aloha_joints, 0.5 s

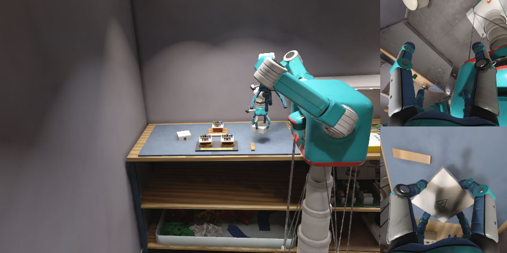R joints 27 113 -57 133 -92 53 -20, 246 -465 124, -1 1 -100, -57 -82 0, 81, tips 0 -47 123, 46 0 123, 0 47 123, -48 0 123. L joints 125 27 -74 100 -50 115 9, 271 60 426, 1 50 -87, -1 -87 -50, 126, tips 0 73 123, 73 0 123, 0 -73 123, -73 0 123. Torso joints 536. Base. Camera 446 1370 864, 13 -92 -37, -99 -11 -7
[2.178, 0.470, -1.294, 1.739, -0.875, 2.009, 0.164, 1.00, 0.000, 0.073, 0.123, 0.073, 0.000, 0.123, 0.000, -0.073, 0.123, -0.073, 0.000, 0.123, 0.465, 1.970, -0.995, 2.325, -1.606, 0.933, -0.347, 0.64, 0.000, -0.047, 0.123, 0.046, 0.000, 0.123, 0.000, 0.047, 0.123, -0.048, 0.000, 0.123, 0.536, 0.000, 0.000, 0.000]

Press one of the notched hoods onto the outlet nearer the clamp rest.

[2.177, 0.470, -1.295, 1.740, -0.876, 2.008, 0.164, 1.00, 0.000, 0.073, 0.123, 0.073, 0.000, 0.123, 0.000, -0.073, 0.123, -0.073, 0.000, 0.123, 0.774, 1.475, -0.923, 2.034, -1.648, 1.390, 0.476, 0.52, 0.000, -0.024, 0.118, 0.011, 0.000, 0.113, 0.000, 0.011, 0.113, -0.012, 0.000, 0.113, 0.536, 0.000, 0.000, 0.000]
